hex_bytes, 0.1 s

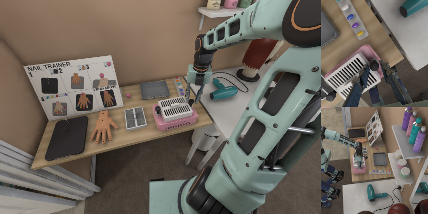R 168 473 477, 0 100 -1, 99 0 -11, 35. Base. Camera 600, 0 75 66, 100 0 0

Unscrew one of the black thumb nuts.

800800800805803A9CBE3800800800
